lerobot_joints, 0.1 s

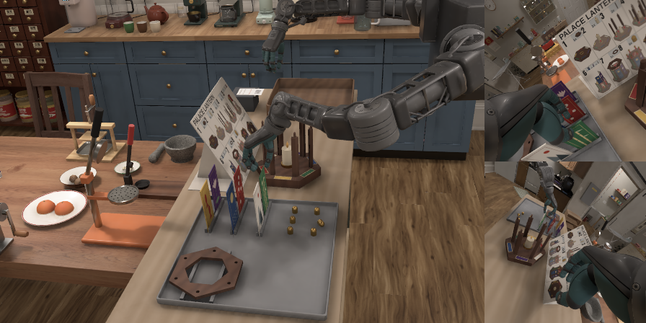R joints 69 68 -67 80 -69 69 125, 574 -410 296, 0 0 -100, 50 87 0, 28, tips 15 26 124, 24 68 125, 6 69 125, -10 41 66. L joints 72 40 -90 96 46 -62 62, 595 131 174, -7 1 -100, -99 10 7, 20, tips 15 -30 124, 21 -64 126, 4 -65 125, -13 -65 122. Torso joints 513. Base. Camera 434 1578 988, 13 -87 -48, -99 -11 -7
{"right_j1.pos": 68.8, "right_j2.pos": 67.8, "right_j3.pos": -66.9, "right_j4.pos": 79.5, "right_j5.pos": -68.8, "right_j6.pos": 68.8, "right_j7.pos": 124.6, "right_grip.pos": 29, "right_thumb_x.pos": 15.4, "right_thumb_y.pos": 25.8, "right_thumb_z.pos": 123.9, "right_index_x.pos": 24.1, "right_index_y.pos": 68.3, "right_index_z.pos": 125.3, "right_middle_x.pos": 6.0, "right_middle_y.pos": 68.7, "right_middle_z.pos": 125.3, "right_ring_x.pos": -9.9, "right_ring_y.pos": 40.5, "right_ring_z.pos": 65.7, "left_j1.pos": 72.4, "left_j2.pos": 39.5, "left_j3.pos": -90.5, "left_j4.pos": 96.1, "left_j5.pos": 45.6, "left_j6.pos": -61.5, "left_j7.pos": 62.3, "left_grip.pos": 20, "left_thumb_x.pos": 15.0, "left_thumb_y.pos": -29.7, "left_thumb_z.pos": 124.2, "left_index_x.pos": 20.9, "left_index_y.pos": -64.2, "left_index_z.pos": 125.6, "left_middle_x.pos": 3.8, "left_middle_y.pos": -64.5, "left_middle_z.pos": 125.2, "left_ring_x.pos": -12.6, "left_ring_y.pos": -65.2, "left_ring_z.pos": 121.6, "t1.pos": 513.4, "forward.pos": 0.0, "left.pos": 0.0, "turn_left.pos": 0.0}

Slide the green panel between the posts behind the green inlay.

{"right_j1.pos": 68.7, "right_j2.pos": 67.8, "right_j3.pos": -66.9, "right_j4.pos": 79.5, "right_j5.pos": -68.8, "right_j6.pos": 68.8, "right_j7.pos": 124.5, "right_grip.pos": 28, "right_thumb_x.pos": 15.4, "right_thumb_y.pos": 25.4, "right_thumb_z.pos": 124.0, "right_index_x.pos": 24.1, "right_index_y.pos": 68.3, "right_index_z.pos": 125.2, "right_middle_x.pos": 6.1, "right_middle_y.pos": 68.2, "right_middle_z.pos": 124.5, "right_ring_x.pos": -9.9, "right_ring_y.pos": 40.2, "right_ring_z.pos": 65.4, "left_j1.pos": 70.9, "left_j2.pos": 39.0, "left_j3.pos": -91.5, "left_j4.pos": 94.7, "left_j5.pos": 43.9, "left_j6.pos": -59.5, "left_j7.pos": 63.0, "left_grip.pos": 21, "left_thumb_x.pos": 14.7, "left_thumb_y.pos": -29.6, "left_thumb_z.pos": 124.2, "left_index_x.pos": 20.9, "left_index_y.pos": -64.0, "left_index_z.pos": 125.2, "left_middle_x.pos": 3.8, "left_middle_y.pos": -64.5, "left_middle_z.pos": 125.2, "left_ring_x.pos": -12.6, "left_ring_y.pos": -65.1, "left_ring_z.pos": 121.6, "t1.pos": 514.4, "forward.pos": 0.0, "left.pos": -0.2, "turn_left.pos": 0.0}
